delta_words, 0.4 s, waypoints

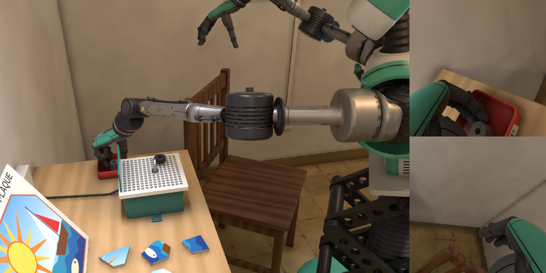R 40 297 1204, 0 100 0, -93 0 36, 96, tips 15 -12 123, 21 106 124, 4 106 125, -13 107 122, -28 104 102. L -266 572 921, 0 100 0, 94 0 -35, 23, tips 15 -26 124, 24 -64 125, 7 -65 125, -10 -42 56, -22 -42 51. Camera 593, 0 47 88, 100 1 0

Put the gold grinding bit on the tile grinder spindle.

R right 1 tipaway 0 L right 14 up 34 away 1 ccw 1 open 24t500511500i500487500m500488500r500501506l500502506
